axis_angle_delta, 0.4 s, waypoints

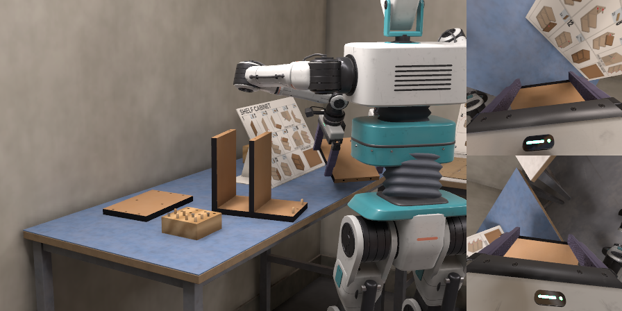R 419 -76 97, 46 -2 -89, -89 0 -46, 128. L 418 108 98, 47 2 -88, 88 0 47, 128. Base. Camera -1787 898 605, 96 -21 -21, -21 -98 0

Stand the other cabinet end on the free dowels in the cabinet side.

right position: -0.2 1.9 0.4; rotation: 0.88 -0.04 0.48 3.0
left position: 0.1 -1.5 0.4; rotation: -0.74 -0.09 -0.67 3.3; gripper: 12.8
base: -3.0 -0.1 5.1
